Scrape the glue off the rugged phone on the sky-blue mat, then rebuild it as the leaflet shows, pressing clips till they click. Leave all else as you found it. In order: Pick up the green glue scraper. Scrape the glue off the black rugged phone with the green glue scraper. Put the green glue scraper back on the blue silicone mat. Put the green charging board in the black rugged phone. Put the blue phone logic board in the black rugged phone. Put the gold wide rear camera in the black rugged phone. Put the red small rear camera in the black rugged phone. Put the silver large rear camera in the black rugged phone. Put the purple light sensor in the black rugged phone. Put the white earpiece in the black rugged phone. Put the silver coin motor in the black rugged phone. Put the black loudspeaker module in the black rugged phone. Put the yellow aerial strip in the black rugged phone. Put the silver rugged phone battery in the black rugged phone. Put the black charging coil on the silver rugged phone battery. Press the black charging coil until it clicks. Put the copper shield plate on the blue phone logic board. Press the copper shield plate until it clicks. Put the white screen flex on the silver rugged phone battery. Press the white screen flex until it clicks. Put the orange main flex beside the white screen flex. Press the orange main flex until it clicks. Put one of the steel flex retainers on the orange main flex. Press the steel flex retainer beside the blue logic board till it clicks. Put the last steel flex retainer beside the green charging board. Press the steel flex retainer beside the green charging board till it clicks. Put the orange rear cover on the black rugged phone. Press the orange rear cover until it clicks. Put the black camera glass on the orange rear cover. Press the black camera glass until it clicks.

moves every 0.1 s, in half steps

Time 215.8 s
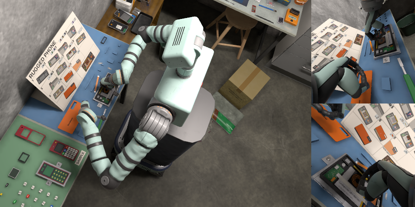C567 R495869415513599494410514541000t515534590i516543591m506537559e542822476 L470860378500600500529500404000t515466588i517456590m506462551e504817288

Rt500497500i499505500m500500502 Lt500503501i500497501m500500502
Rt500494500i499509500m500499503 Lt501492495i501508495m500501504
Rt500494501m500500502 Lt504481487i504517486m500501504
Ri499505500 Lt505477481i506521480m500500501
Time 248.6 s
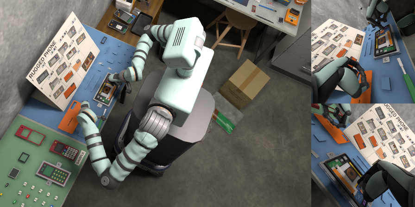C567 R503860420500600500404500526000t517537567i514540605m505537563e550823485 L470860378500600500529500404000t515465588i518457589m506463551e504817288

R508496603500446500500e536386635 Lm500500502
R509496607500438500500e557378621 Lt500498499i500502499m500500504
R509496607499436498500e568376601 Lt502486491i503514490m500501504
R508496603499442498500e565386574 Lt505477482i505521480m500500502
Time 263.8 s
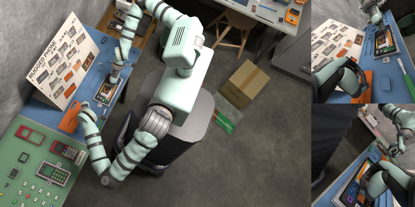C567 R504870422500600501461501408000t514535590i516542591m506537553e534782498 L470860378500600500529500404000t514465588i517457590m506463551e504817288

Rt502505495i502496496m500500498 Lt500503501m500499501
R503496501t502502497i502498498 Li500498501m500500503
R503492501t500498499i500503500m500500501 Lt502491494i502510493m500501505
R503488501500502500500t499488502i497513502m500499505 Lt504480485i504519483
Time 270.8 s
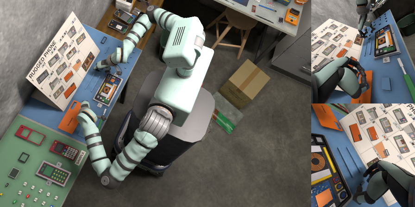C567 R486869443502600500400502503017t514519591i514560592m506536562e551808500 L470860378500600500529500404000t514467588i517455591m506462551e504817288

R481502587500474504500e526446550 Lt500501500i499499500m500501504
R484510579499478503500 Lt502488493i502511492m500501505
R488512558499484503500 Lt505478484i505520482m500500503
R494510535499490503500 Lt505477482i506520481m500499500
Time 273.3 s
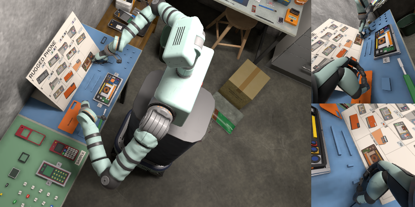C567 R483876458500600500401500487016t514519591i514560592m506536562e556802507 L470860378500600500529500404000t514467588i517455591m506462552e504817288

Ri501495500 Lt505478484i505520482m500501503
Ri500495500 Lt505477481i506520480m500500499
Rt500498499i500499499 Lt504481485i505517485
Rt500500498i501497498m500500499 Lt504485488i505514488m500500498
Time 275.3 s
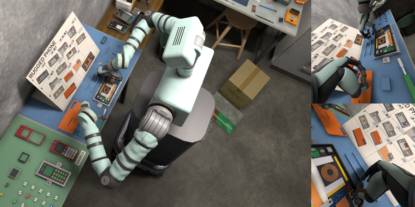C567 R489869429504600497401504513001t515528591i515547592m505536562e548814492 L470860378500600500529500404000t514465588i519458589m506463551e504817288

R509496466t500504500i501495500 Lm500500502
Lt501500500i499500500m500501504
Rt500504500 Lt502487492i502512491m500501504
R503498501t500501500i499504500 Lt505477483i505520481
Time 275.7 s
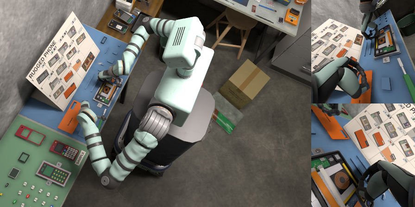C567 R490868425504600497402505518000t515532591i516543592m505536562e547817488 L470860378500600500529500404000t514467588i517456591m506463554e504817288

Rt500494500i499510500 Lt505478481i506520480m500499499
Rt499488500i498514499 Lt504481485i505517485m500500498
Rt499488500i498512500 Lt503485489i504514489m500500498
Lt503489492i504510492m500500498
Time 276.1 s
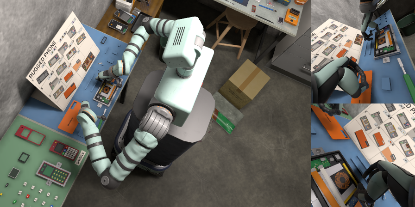C567 R490868424504600497402505518011t514523591i515556592m505536562e547817488 L470860378500600500529500404000t514464588i516457590m506463553e504817288

Lt502494495i503507495m500500498
Lt501498498i502502498m500500498
Lt500503500i501498501m500499498
Lt500503501i501497502m500499501
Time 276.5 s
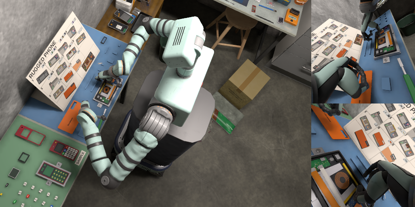C567 R490868425504600497402505518016t514520591i514559592m505536562e547817488 L470860378500600500529500404000t514465588i517457589m506463551e504817288

Lm500500503
Lt501493497i501507496m500501505
R501496502 Lt504482488i504517486
R500496511500498500500 Lt505476480i503521479m500500501
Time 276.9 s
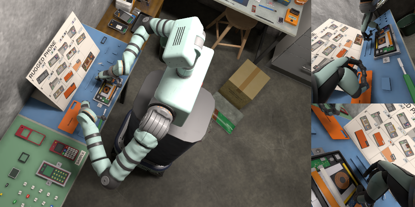C567 R490868425504600497402505518016t514520591i514559592m505536562e547817488 L470860378500600500529500404000t514465588i519458589m506463555e504817288

R497496523500494500500 Lt505479484i501516486m500500498
R491498545501488502500 Lt506483487i504515487
R487498566502482504500 Lt505487490i504512490m500500498
R483498586502476504500 Lt504492494i503508494m500500498
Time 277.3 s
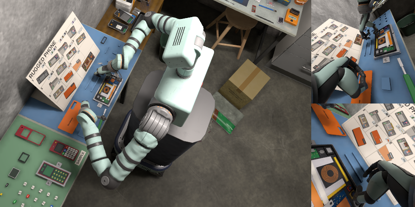C567 R488868434503600498401503510016t514520591i514559592m505536562e550812495 L470860378500600500529500404000t512464588i516458590m506463553e504817288

R479498596502472504500 Lt503496497i502504497m500500498
R480502594502474504500e525444552 Lt503501499i502500500m500499498
R482510584502478504500e520454537 Lt502504501i500497502
R488514562501484502500 Lm500500502
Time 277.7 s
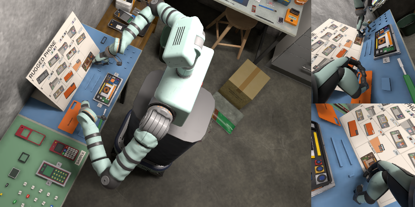C567 R483870454501600500400501490016t514520591i514559592m505536562e555801507 L470860378500600500529500404000t514466588i518457590m506462551e504817288

R493510538501490502500 Lt500499500i499500500m500501504
R499506518501494502500 Lt502487492i502512491m500501505
Lt505477483i505520481m500500503
R502498499 Lt506478481i506519480m500499499
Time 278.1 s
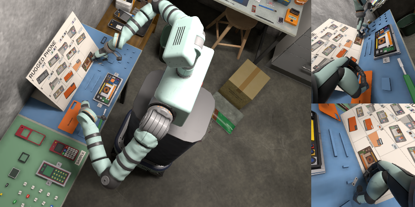C567 R482872459500600501401500485016t514520591i514559592m505536562e557799508 L470860378500600500529500404000t514465588i516457590m506463555e504817288

Lt505481485i506517485m500500498
Lt504485489i505514489m500500498
Lt503489492i504510492m500500498
R502498499 Lt502493495i502507495m500500498
R503500497 Lt501498498i502502498m500500498
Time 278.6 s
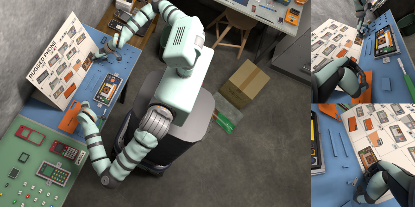C567 R482872459500600501401500485016t514520591i514559592m505536562e557799508 L470860378500600500529500404000t514465588i516457590m506463552e504817288

R502504495 Lt501503500i501498501m500499498
R503508492498498501500 Lt501503501i501497502m500499500
R503510492 Lt500503501m500500503
R503510497 Lt501493496i501507495m499501505
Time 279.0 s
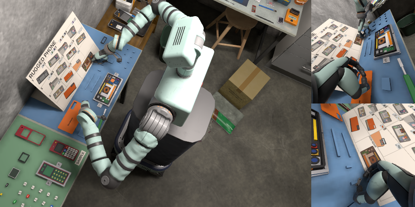C567 R482874458500600500401500484016t514520591i514559592m505536562e557801507 L470860378500600500529500404000t514468588i518455591m506462553e504817288

R502510499 Lt503482488i503517486
R502506499 Lt505476481i502520480m500500501
R502502499 Lt505479484i501515487m500500498
Lt505483488i503515488
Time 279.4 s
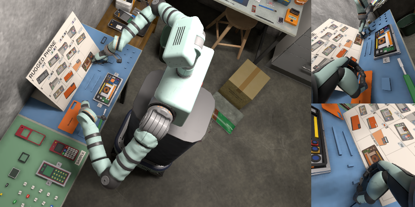C567 R483876458500600500401500484016t514520591i514559592m505536562e557802506 L470860378500600500529500404000t512464588i517457589m505463555e504817288

Lt505488491i503512491m500500498
Lt505492494i503508494m500500498
Lt504496497i502504497m500500498
Rt501505500i501495500 Lt503501499i501500499m500499498
Lt502504501i500497502
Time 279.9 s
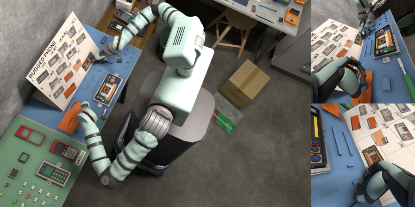C567 R482876458500600500401500484012t514522591i514557592m505536562e557802506 L470860378500600500529500404000t513465588i518457589m505462551e504817288

Ri501495500 Li499497502m500500502
Ri500495500 Lt501500500i500501500m500501504
Rt500500499i500497499 Lt503487492i503512491m500501504
Rt500501498i501496498m501500497 Lt505478483i504520481
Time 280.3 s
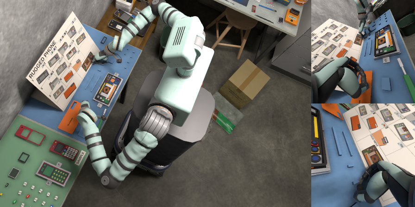C567 R482876457500600500401500484011t514522591i514554593m505536562e557802506 L470860378500600500529500404000t514466588i517457590m505463554e504817288

Rt500502498i501497498 Lt505477481i505519480m500500499
R503496501t500505498i500496498 Lt505481485i506517485m500500498
R501494502i500495498m500500497 Lt504485489i505514489m500500498
R501492502t500504498 Lt503489492i504510492m500500498
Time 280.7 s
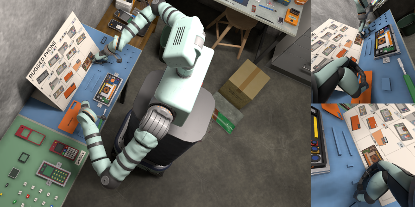C567 R482876458500600500401500484011t514522591i514554592m506537559e557802507 L470860378500600500529500404000t514465588i516457590m505463553e504817288

R502490504m500500497 Lt502493495i503507495m500500498
R502486504 Lt501498498i502502498m500499498
R501484502 Lt500503500i501498501m500499498
R502480499 Lt500503501i501497502m500499500
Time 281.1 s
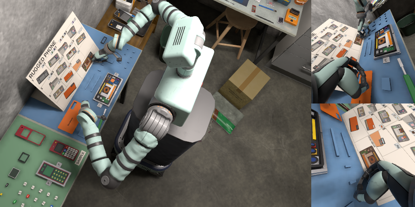C567 R482873458500600500401500484011t515523591i514555592m506537556e557801507 L470860378500600500529500404000t514466588i517456590m505462551e504817288

R502480499 Lm500500503
Lt502492496i500507495m500501505
Lt504481488i504517486
Lt506476480i506521478m500500501
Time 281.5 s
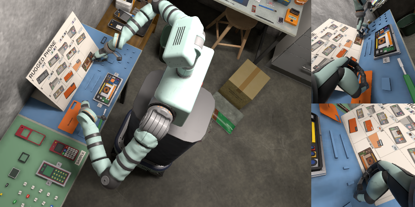C567 R482871458500600500401500484011t515523591i514555592m506537556e557799508 L470860378500600500529500404000t514465588i516457589m505463555e504817288

Lt505480483i505518483m500500498
R502494499 Lt505483487i505515487
R502488499 Lt504487491i504512491m500500498
R504482494 Lt503491494i503509494m500500498
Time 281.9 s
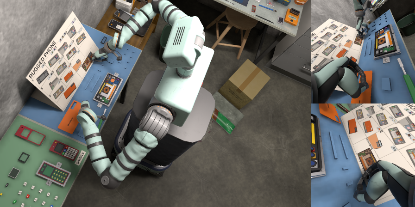C567 R482871458500600500401500484011t515523591i514555592m506537556e557799508 L470860378500600500529500404000t513464588i516457590m505463553e504817288

R507484482500504500500 Lt502496497i502505497m500500498
R511490465499508498500 Lt501500500i501500500m500499498
R517494438499514498500 Lt500503501i500497502
R522496419499520498500e473540464 Lt500503501m500500502
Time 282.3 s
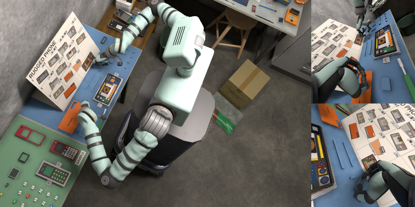C567 R485869448501600499400501492011t515523591i514555592m506537556e555802506 L470860378500600500529500404000t514466589i518455591m505462551e504817288

R523496407499524498500 Lt500500499i499501499m500501504
R525496402498528496500 Lt502487491i502513490m500501505
R526498399498534496500 Lt505478483i505520481m500500503
R527498401498536496500 Lt505478482i505520481m500499499
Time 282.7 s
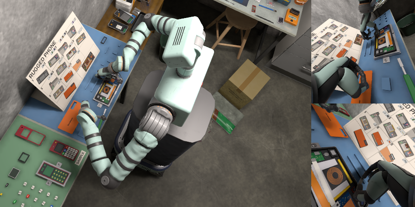C567 R489869429503600498401503512011t515523591i514555592m506537556e548815492 L470860378500600500529500404000t514465587i516457589m505463555e504817288

R525496402499532498500e478562403 Lt504481486i505517486m500500498
R526498404499528498500e483554401 Lt504485489i505514489m500500498
R524498414499522498500 Lt503489492i504510492m500500498
R519500429499516498500 Lt502493495i502507495m500500498
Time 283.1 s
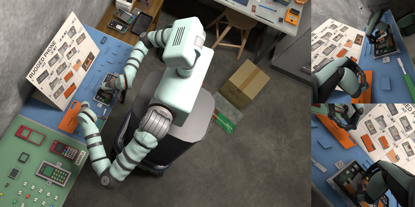C567 R494869406505600495406506534011t515523591i514555592m506537556e545827471 L470860378500600500529500404000t514465588i516457590m506463553e504817288

R514504452500510500500 Lt501498498i502502498m500500498
R510504474498506501500 Lt501503500i501498501m500499498
Lt500503501i500497502m500499500
R502498499 Lm500500503
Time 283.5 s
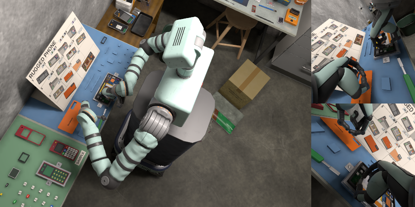C567 R496870401504600495408506538011t515523591i514555592m506537556e546831463 L470860378500600500529500404000t514467588i517455591m506462551e504817288

Lt501493496i500507495m500501505
Rt499503499m500501499 Lt504482488i504517486
R503498501 Lt505476481i506521479m500500501
R503500501503500501500 Lt505479484i506518484m500500498
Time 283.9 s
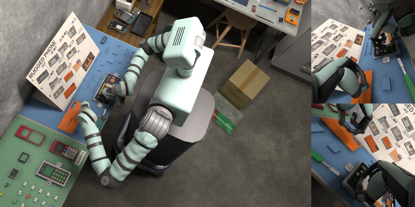C567 R496870401504600495408506538011t514522591i514554592m506537555e546831463 L470860378500600500529500404000t514465588i516457589m506463555e504817288

R503502501 Lt504483487i505515487
R503504501 Lt503487490i504512490m500500498
R501502502 Lt502491494i503509494m500500498
R501500502 Lt501496497i502505497m500500498
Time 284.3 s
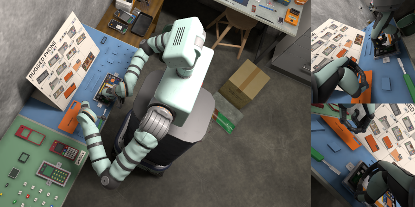C567 R495871401504600496408505538011t514522591i514554592m506538555e546831462 L470860378500600500529500404000t514465588i516457590m506463552e504817288

Lt500500499i501500500m500499498
Lt500503501i500497502
Lt500503501i498497502m500500502
Rt500502499i500497499 Lt501500499i500501499m500501504
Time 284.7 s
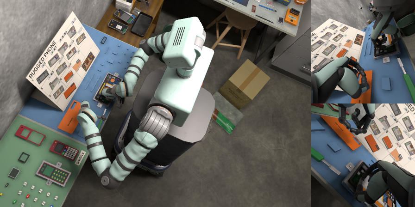C567 R495871401504600496408505538011t514522591i514554592m506538555e546831462 L470860378500600500529500404000t514467589i517455591m506462552e504817288

Rt500501500i500499500 Lt502487492i502513490m500501505
Rt500499500i500501500 Lt505478483i505520481m500500502
Rt500498500i500502500 Lt505478482i505520481m500500499
Rt500497500i500503500 Lt504481486i505517486m500500498
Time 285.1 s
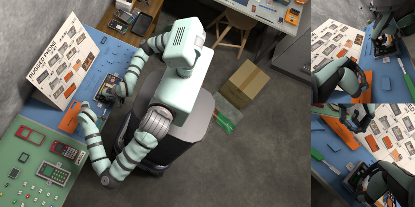C567 R495871401504600496408505538013t514521591i514555592m506538555e546831462 L470860378500600500529500404000t514465588i516457589m506463555e504817288

Ri499504500m500499503 Lt503485489i504514489m500500498
Rt500499499m500500505 Lt503489492i504510492m500500498
Ri500502499m500500505 Lt502493495i503507495m500500498
Rm500500504 Lt501498498i502502498m500500498
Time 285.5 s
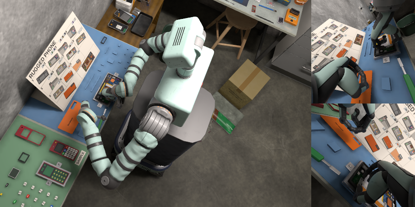C567 R495871401504600496408505538016t514519590i514559592m506537560e546831462 L470860378500600500529500404000t514465588i516457590m506463552e504817288

Lt500503501i501498501m500499498
R503494501m500500502 Lt500503501i501497502m500499500
R503492501 Lm500500503
R503490501501500502500 Lt502492496i501507496m500501505
